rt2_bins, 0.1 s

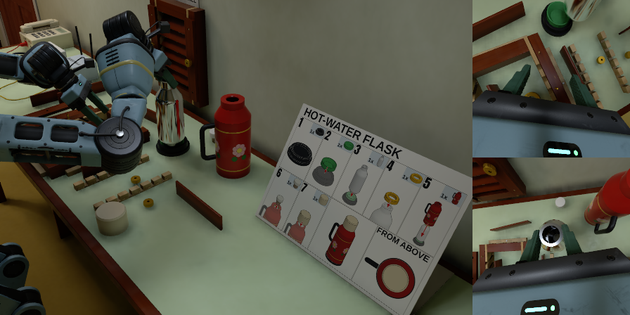R 603 -131 243, 55 15 -82, 24 -97 -1, 39. L 448 7 124, 51 -29 -81, -49 -87 0, 74. Base. Camera 120 -1190 740, 47 70 -54, 83 -56 0

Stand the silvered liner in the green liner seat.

0 132 136 126 128 128 128 179 128 128 128 128 128 128 83 128 128 128
